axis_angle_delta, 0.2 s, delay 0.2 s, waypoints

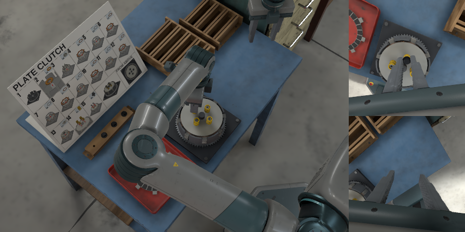R 515 -275 978, 0 0 -100, -70 -72 0, 60. L 551 26 892, 0 0 -100, 51 -86 0, 18. Camera 191 574 2140, 28 -34 -90, -77 -63 0

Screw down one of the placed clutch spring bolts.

right position: 0.0 0.1 0.0; rotation: -0.32 0.77 0.55 0.2
left position: 0.0 0.1 0.0; rotation: 0.01 0.00 1.00 24.4
